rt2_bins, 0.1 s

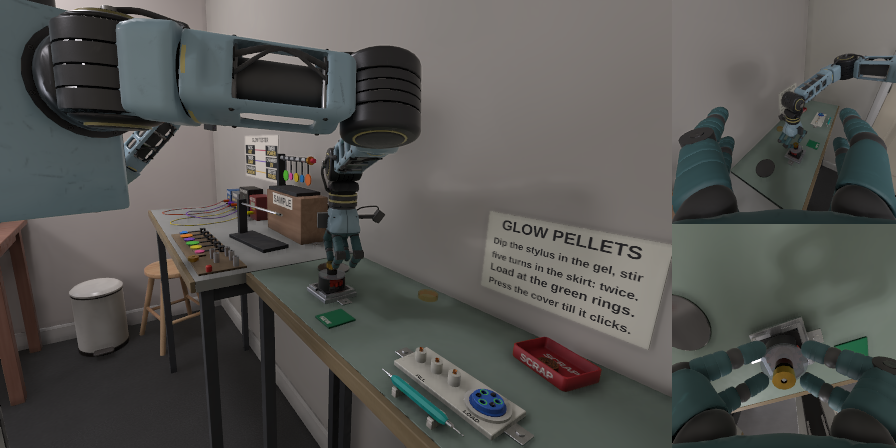R 483 -191 57, 0 0 -100, -57 -82 0, 30, tips 19 -23 109, 19 23 109, -19 23 109, -19 -23 110. L 443 92 381, 25 -96 -13, -97 -25 -4, 112, tips 19 66 131, 19 -66 131, -19 -66 131, -19 66 131. Base. Camera -57 -646 316, 73 64 -22, 66 -75 2

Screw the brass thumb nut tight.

0 128 131 128 129 127 171 187 128 128 128 128 128 128 128 128 128 128 128 128 128 128 128 128 128 128 0 128 128 128 128 128 128 128 128 128 128 128 128 128 128 128
